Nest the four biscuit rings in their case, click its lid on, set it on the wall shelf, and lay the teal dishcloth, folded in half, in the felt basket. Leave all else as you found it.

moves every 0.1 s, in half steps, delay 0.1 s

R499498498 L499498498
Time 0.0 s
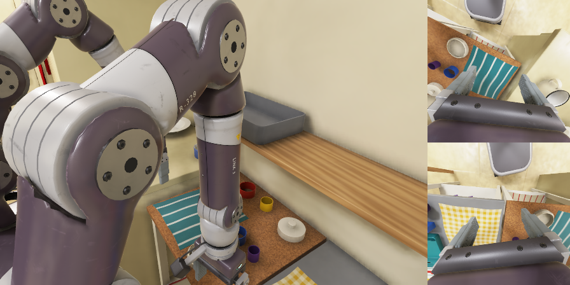C527 R502633340500600499426500567094e494505330 L454610419501600500426500567094e426498386

B502504496
B506514487
B512527475
B518539464
B523547456
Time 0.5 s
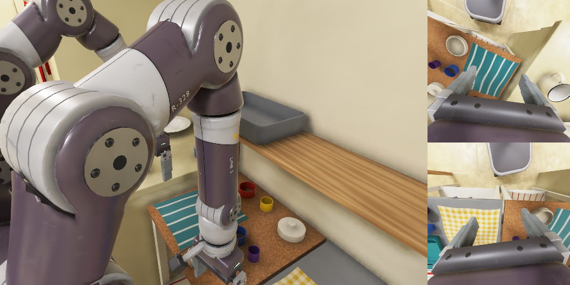C527 R500633342499600500429500571094e493505333 L457609424501600501430500571094e426498392

B525551452
B525552451
B523549454
B520542460
B515532469
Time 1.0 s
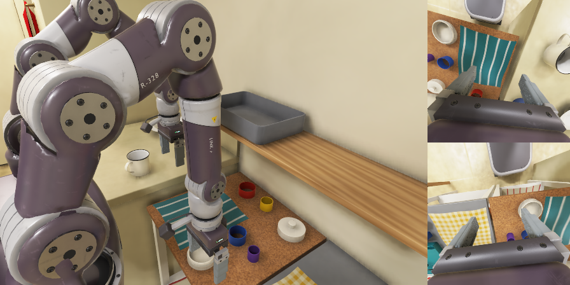C527 R495633357500600499441500581094e486505348 L465610444501600500442500581094e431498418

B509520481
hold
hold
R520512506507498493500 B500500500
R544524528512498486486e498532496 Le504502505
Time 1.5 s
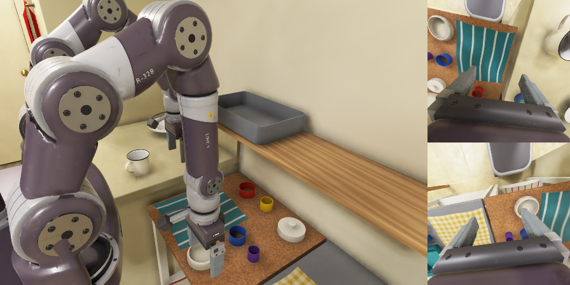C527 R494633361500600500447500585094e484505353 L469610449501600500447500585094e433497426

R558534546514498480500
R567538551517496475484
R572538547518494474500
R571538545519494472487
R571538545519496472500
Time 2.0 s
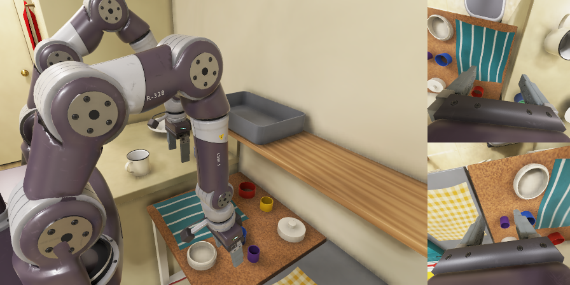C527 R511644373519597515443499582051e488517355 L469610450501600500447500585094e433498427

R571538545517496473500
R560532539514496476500
R546522532512496479500
R525510517508498489500
R508502503
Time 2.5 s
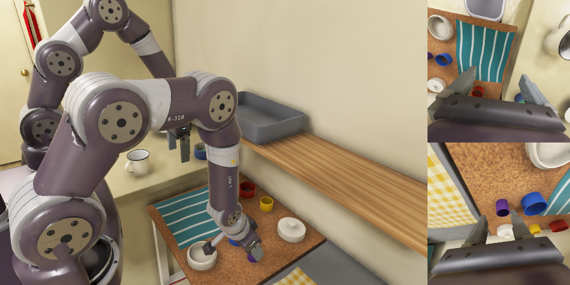C527 R527653384538588528440500580051e495531359 L470610450501600500447500585094e433498427

R501498498501500498500
R498498499
hold
hold
hold
hold
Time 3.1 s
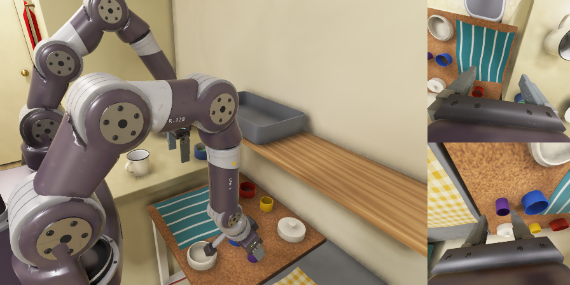C527 R527653384538588529440500580051e495532359 L469610450501600500447500585094e433498427

R498496499
hold
R498498499
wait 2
R503514514500496500500
R507530529500494500500
R514534529500496500500
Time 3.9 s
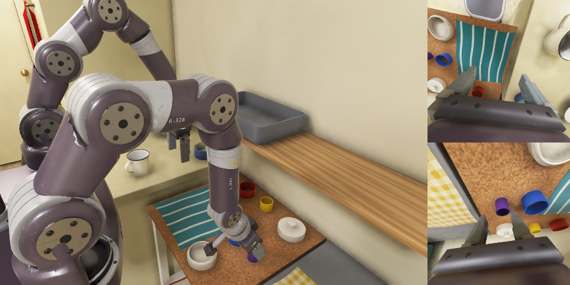C527 R528654385538588529439500579051e495533360 L469610450501600500447500585094e433498427

R518528523
R514516512
R503504502
hold
R498498499500500500481
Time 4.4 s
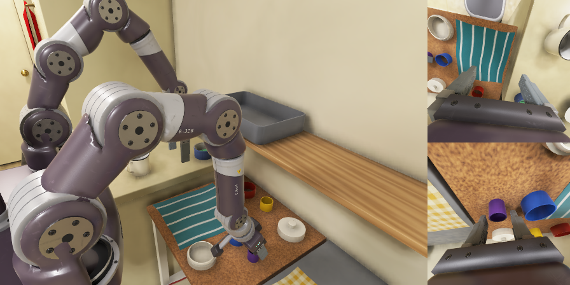C527 R531660390537588530438500578051e497540363 L470610450501600500447500585094e433497427

R498498499
hold
hold
R496494499501498498500
R480472498501496498500
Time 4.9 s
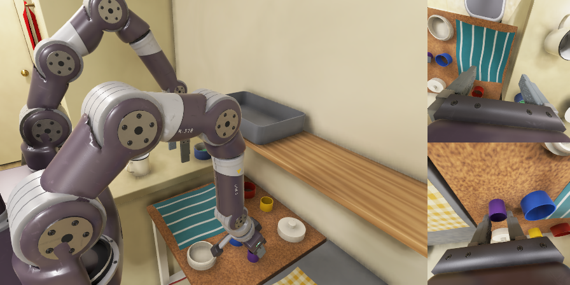C527 R531660390537588530438500578035e497540363 L470610450501600500447500585094e433498427

R460452499500494500500
R438442501500490500500
R421444501500486500500
R405466500499480502500
R397490501499478502500
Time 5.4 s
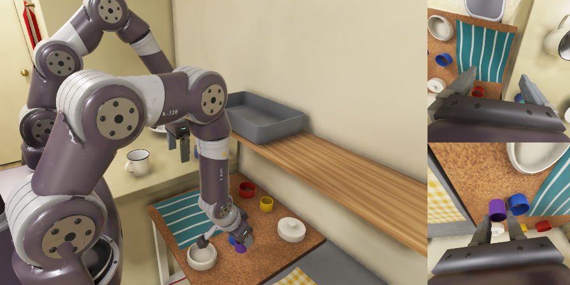C527 R519649390536587533432500573035e489528363 L469610450501600500447500585094e433498427

R406508503502478501500
R418516502502480501500
R430518500500482500500
R442518499500484500500
R467512499501490503500
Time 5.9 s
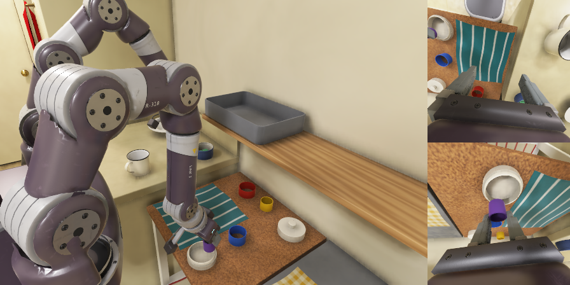C527 R495650391529588538420501559035e479529369 L469610450501600500447500585094e434498427

R488504499
hold
R499498497
hold
hold
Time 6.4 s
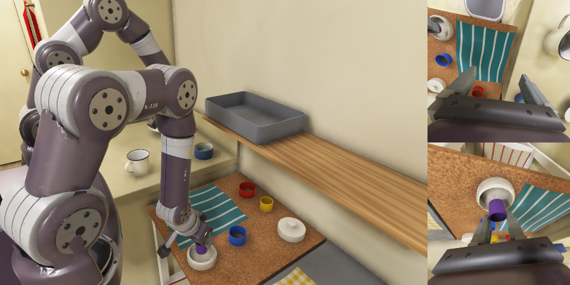C527 R491651391526588540417499556035e478530370 L470610450501600500447500585094e434498427

R498512499
R500526500
R500532500501500498500
R499530497
R499516497
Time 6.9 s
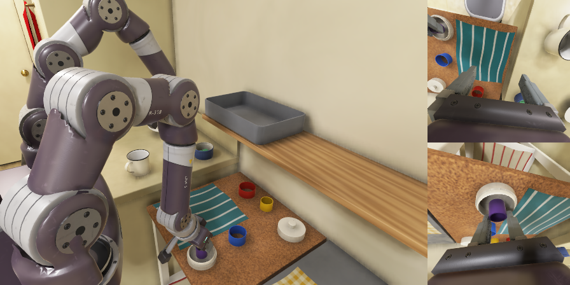C527 R491657391527588540417500556035e478535372 L469610450501600500447500585094e434498427

hold
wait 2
R498500499
R498500499500500500512
hold
hold
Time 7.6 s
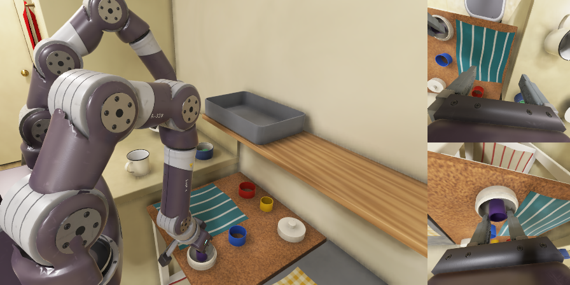C527 R491659391527588540417500556048e479538372 L469610450501600500447500585094e434498427

hold
R500484500
R502460501
R519456515502502497500
R546474542506504495500
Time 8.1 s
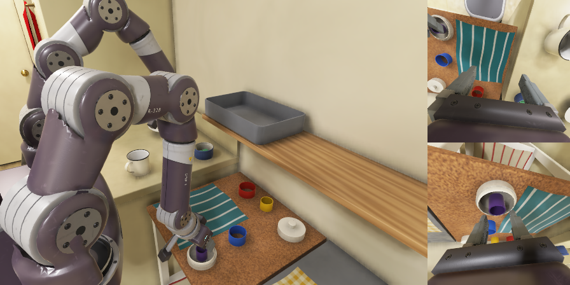C527 R492654391527587540417500556047e478534371 L469610450501600500447500585094e434498427

R567490561509506494503
R574498566509506494500
R574500566509506494505
R572500565510506492500
R569500565510504492504
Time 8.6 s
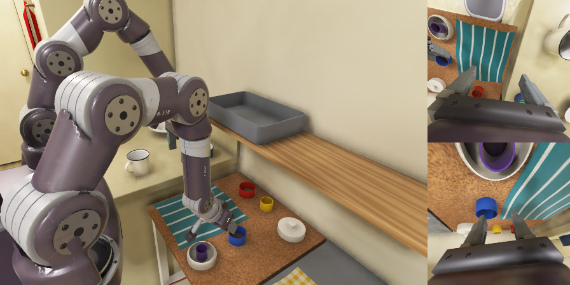C527 R511652408534583545420500560053e483534372 L470610450501600500447500585094e434498427

R571500566510504492500
R574498566511504491503
R574498566511504491500
R571500566510504492500
R571500566508502491500
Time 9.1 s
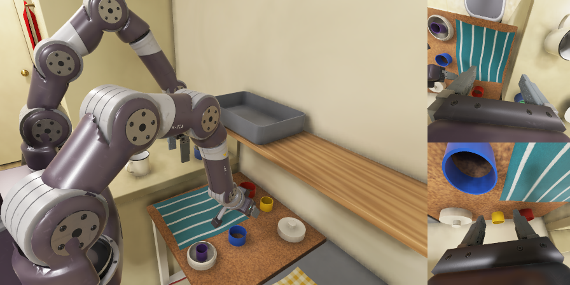C527 R531653427541576551422500563060e488544375 L469610450501600500447500585094e433497427

R565498560508502491500
R557498552509502494500
R539498535506502495500
hold
hold
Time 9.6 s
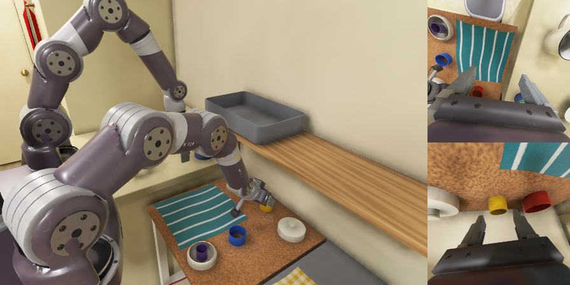C527 R545654440546570554424500565060e492555378 L470610450501600500447500585094e433497427

R497498498
hold
R505506506
R515516517
R520520524
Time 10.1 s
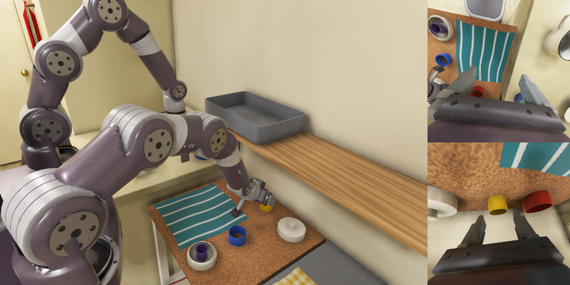C527 R546655442546570555424500565060e492556378 L469610450501600500447500585094e433497427

R520522524
R515516517
hold
R500498500
R499498497502500501482
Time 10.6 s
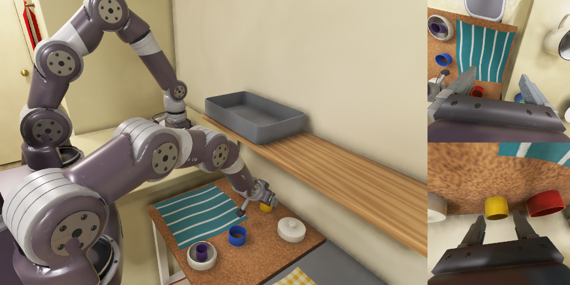C527 R550660446547570555424500565060e493566379 L469610450501600500447500585094e433497427

hold
hold
R498498499
R495494497
R485476487
R474454475
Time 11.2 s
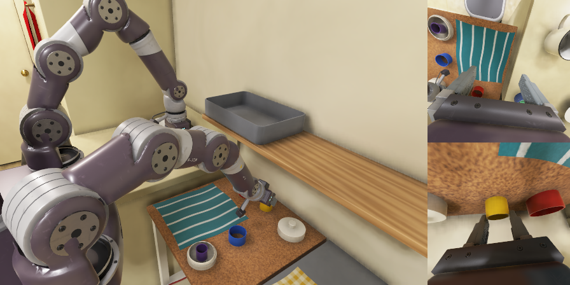C527 R550659446546570555424500565046e494565379 L469610450501600500447500585094e433497427

R460442460500498500500
R448444449
R437462439
R429480434498498499500
R425492429498496499500
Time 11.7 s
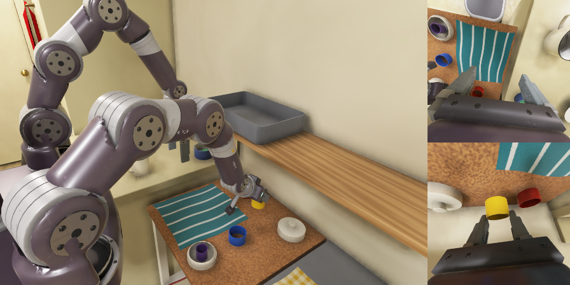C527 R538647435546569556423500564046e490545376 L469610450501600500447500585094e433497427

R425500429
R425502429500496500500
R424502428
R424500428502496501500
R425500429500496500500
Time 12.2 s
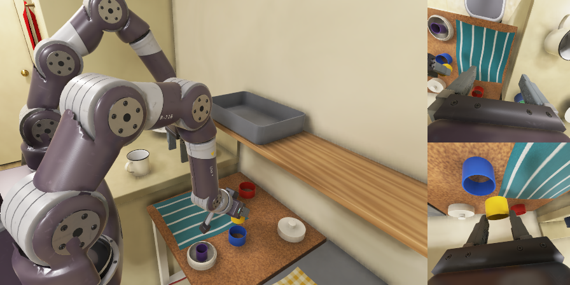C527 R518646416544569557421501561046e483537371 L469610450501600500447500585094e433498427

R426502431500494500500
R428502433500494500500
R435502440500496500500
R443502448500496500500
R452502454500496500500
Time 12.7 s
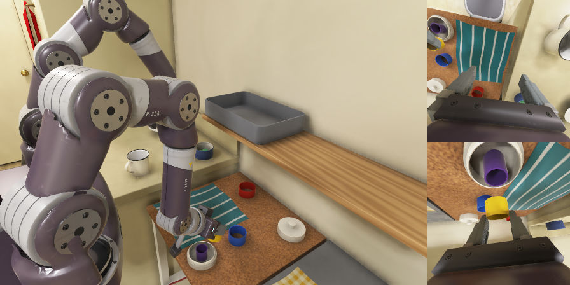C527 R499646398542570558419500558046e478536369 L469610450501600500447500585094e434498427

R460502463502496501500
R477502477
R491500492500498500500
hold
hold
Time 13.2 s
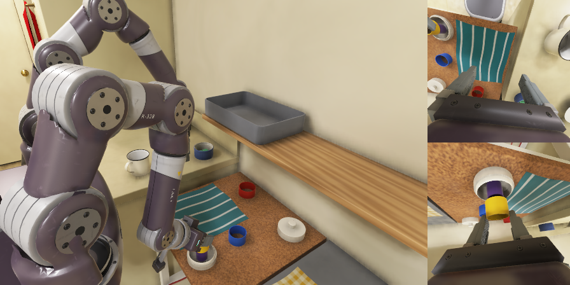C527 R491646390540570560417500556046e476538368 L469610450501600500447500585094e434498427

R498512499
R498526499
R498532499
R498532499
R499532497
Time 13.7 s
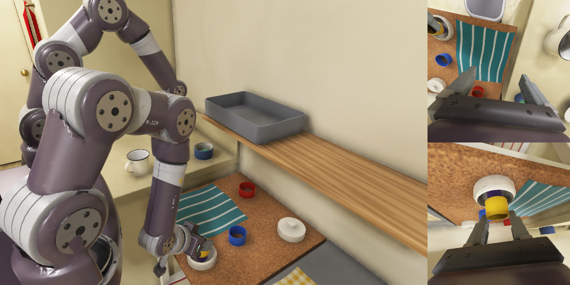C527 R491652390540570560417500556046e477543369 L469610450501600500447500585094e434498427

R499528497
R498516499
hold
hold
R499498497500500500512
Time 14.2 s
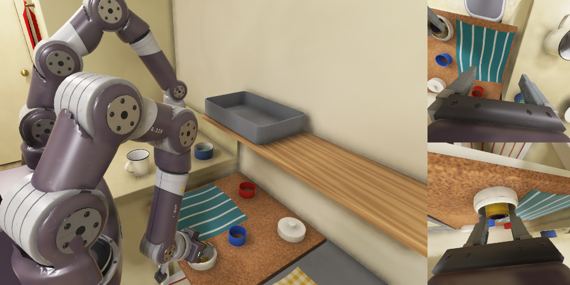C527 R491657390540570560417500556046e477549370 L469610450501600500447500585094e434498427

hold
hold
hold
R498494499
R502472501
R511454505496502502505
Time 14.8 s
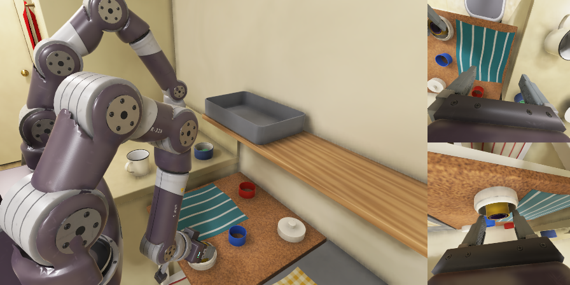C527 R491657390540570560417500556058e477549370 L469610450501600500447500585094e434498427

R540470520487508508500
R568496535481512514514
R582508543479512517500
R584510541479512517515
R571508535480510515500
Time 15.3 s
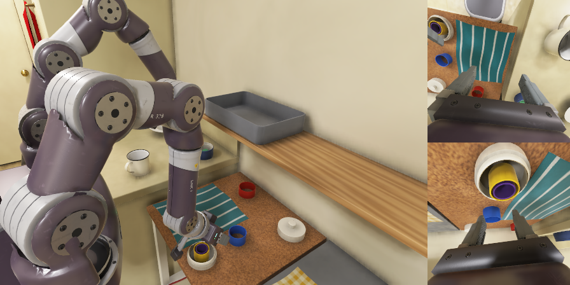C527 R504653397537580548421500561066e482536369 L469610450501600500447500585094e434498427

R554506528484506513500
R529502515
R508498503498502503500
hold
hold
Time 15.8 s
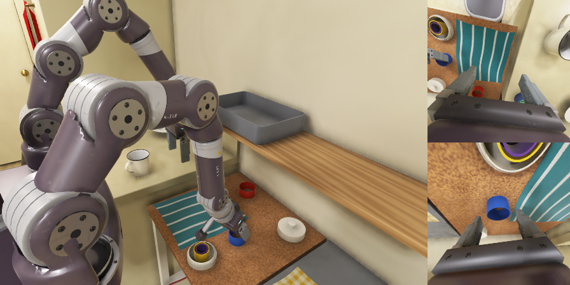C527 R516655404531588536424500565073e487535370 L469610450501600500447500585094e433497427

hold
hold
R497500498
hold
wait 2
R507510507
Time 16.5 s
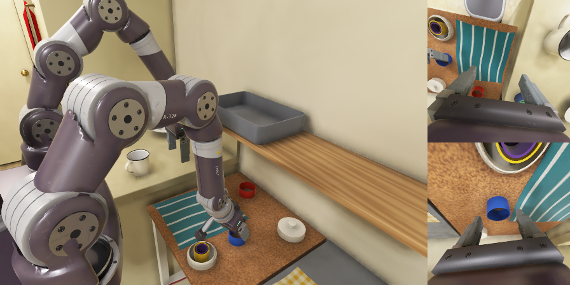C527 R516655404531588536424500565073e487535370 L469610450501600500447500585094e433498427

R514522515
R516524519
R515518517501500498500
R508510510
R502502501
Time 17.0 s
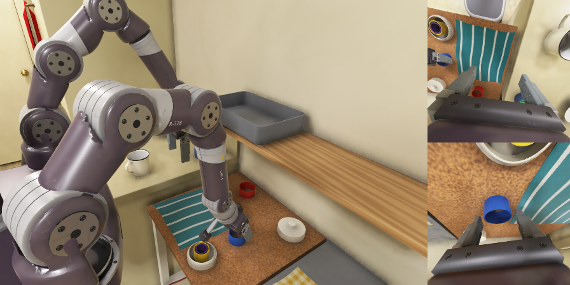C527 R519660408531588536424500565073e489541372 L470610450501600500447500585094e433498427

hold
R499498497500500500480
hold
R498498499
hold
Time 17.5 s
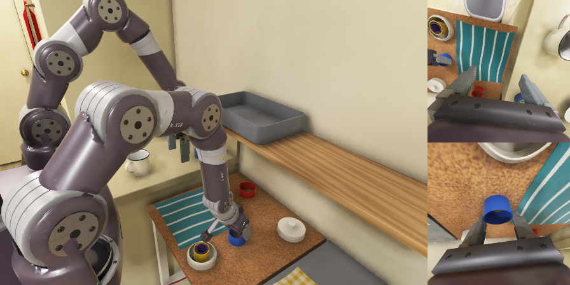C527 R520660408531588536424500565057e489542372 L469610450501600500447500585094e433498427

R497494498
R487476491500498500500
R473456483
R459444474500496500500
R447444468500494500500
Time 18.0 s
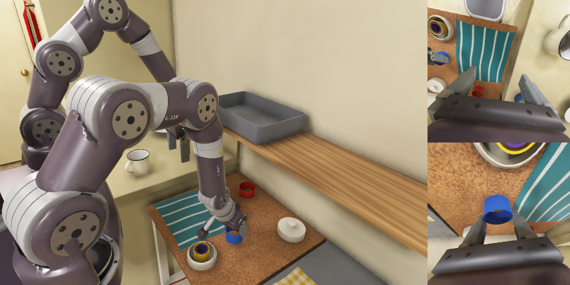C527 R516654406531588537424500565057e487536371 L470610450501600500447500585094e433498427

R433462460500492500500
R426482456500492500500
R429494458500492500500
R437500461500490500500
R447500468500490500500
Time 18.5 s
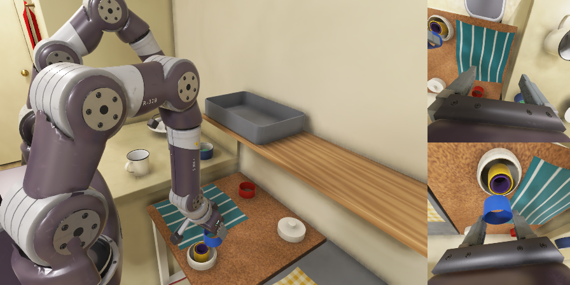C527 R498647395529588539419501559057e479526368 L469610450501600500447500585094e434498427

R457500475
R473502483499496502500
hold
hold
hold
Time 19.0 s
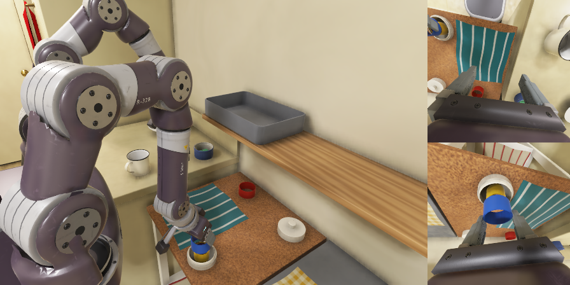C527 R491647391526588540417500555057e476526368 L469610450501600500447500585094e434498427

R500512500
R502528501
R502534501
R500534500
R498534499
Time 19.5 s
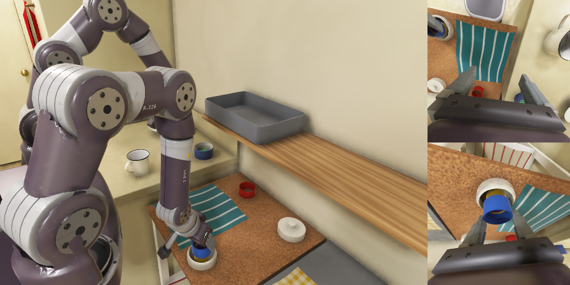C527 R491653391526588540417500555057e477531370 L469610450501600500447500585094e434498427

R499530497
R499516497
R498504499
hold
hold
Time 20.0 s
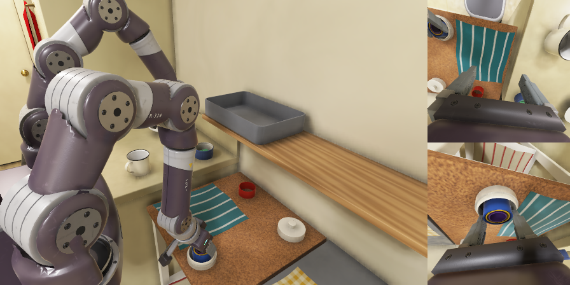C527 R491659391527588540417500555057e478538371 L469610450501600500447500585094e433498427

R499498497500502500512
hold
hold
hold
R498494499
R501472503501498498500
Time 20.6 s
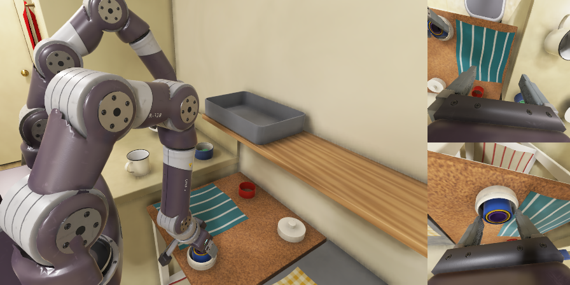C527 R491659391527588539417500556069e478538372 L469610450501600500447500585094e434498427

R505452513503498499500
R524462546507498497500
R544484577509498494503
R551498591509498494500
R551500594509498494503
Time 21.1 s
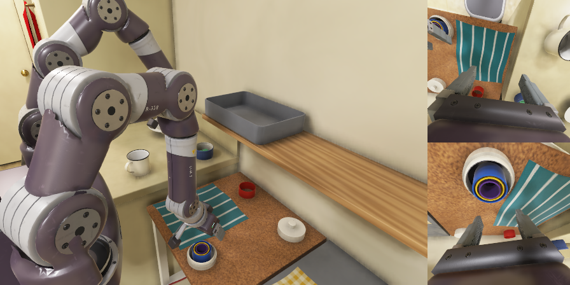C527 R498652403529585544416500554072e478532371 L469610450501600500447500585094e434498427

R551498594510498492500
R550498593510498492504
R551500591512498494500
R551500591512500494504
R553498593512500494500
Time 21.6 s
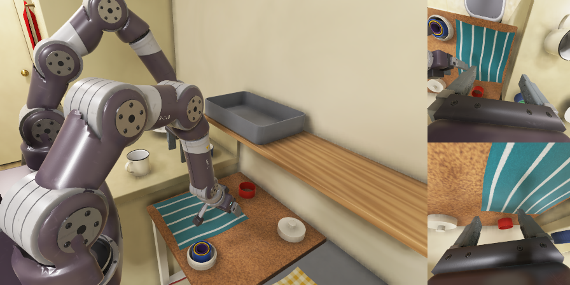C527 R512653429533579552415500553083e480540377 L469610450501600500447500585094e433497427

R551498594512498494500
R550498593510498492500
R549498590510500492500
R545498580511500495500
R536498564508498496500
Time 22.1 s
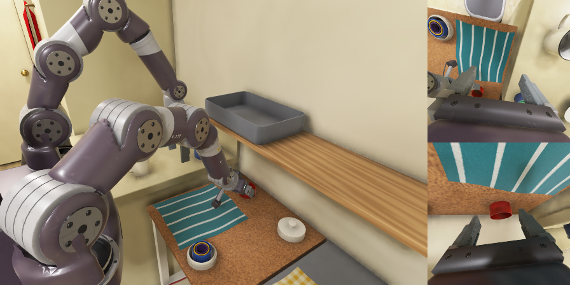C527 R526654455537572559415500553083e483554384 L469610450501600500447500585094e433497427

R519498535505498496500
R505498511
hold
hold
R508510510
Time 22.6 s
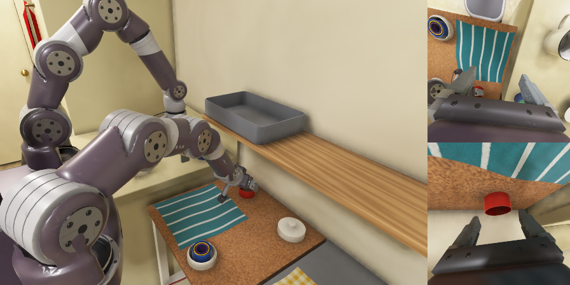C527 R530654461537570561414500552083e484561385 L469610450501600500447500585094e433497427

R516522526
R519526528
R516520526
R508510513
hold
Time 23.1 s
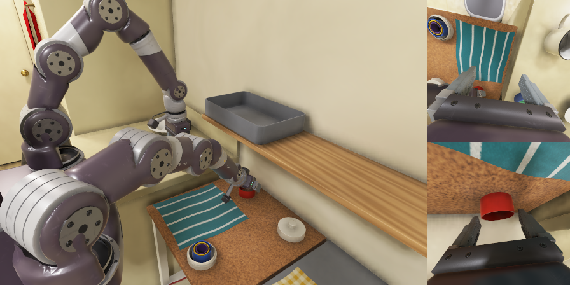C527 R534660468537570561414500552083e485573386 L470610450501600500447500585094e433497427

hold
R497498498500500500481
hold
hold
hold
R498494496
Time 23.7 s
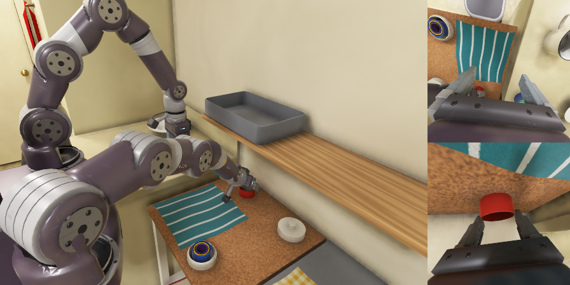C527 R534660468537570561414500552067e484574386 L469610450501600500447500585094e433497427

R489474480
R479450464
R467440443500502500500
R458444427e493392485 Le503502502
R453464414
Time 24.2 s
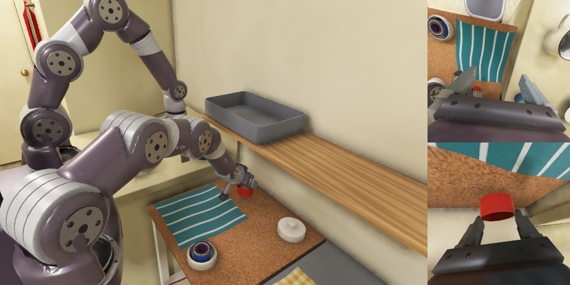C527 R530651461538569561415500552067e484558385 L469610450501600500447500585094e433497427

R449484406
R446498402
R446500402500502500500
R446502402
R446502402
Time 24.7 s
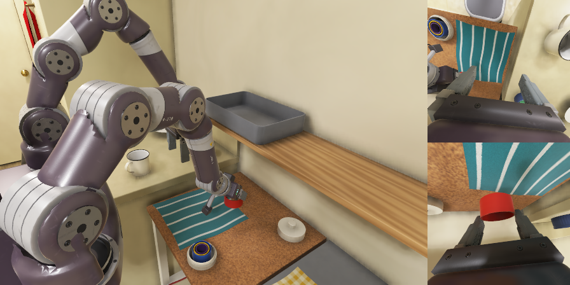C527 R517646436538569561415500553067e480540379 L469610450501600500447500585094e434497427

R446502402500502500500
R446502402
R446502402500502500500
R447502405
R453504414500502500500
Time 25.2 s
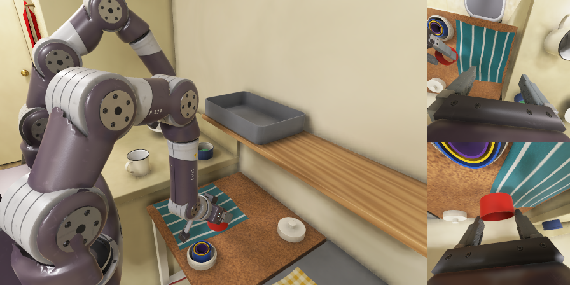C527 R502646410539569561416500554067e478536372 L469610450501600500447500585094e434497427

R459504425500504500500
R466502437
R470502448
R481502467
hold
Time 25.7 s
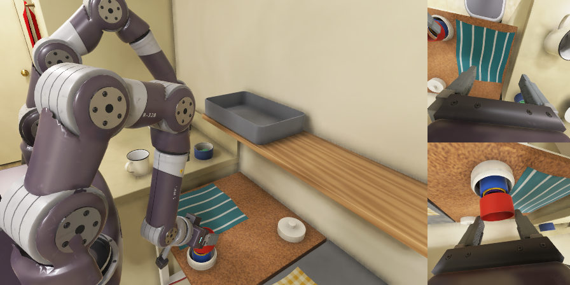C527 R492647392540569560417500555067e476538369 L469610450501600500447500585094e434498427

hold
hold
hold
R498512499
R497524501
R498530499
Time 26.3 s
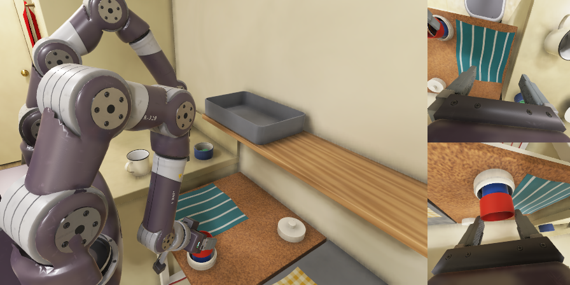C527 R491649390540569560417500556067e477540369 L469610450501600500447500585094e434497427

R498530499
R498530499
R498528499
R498516499
hold
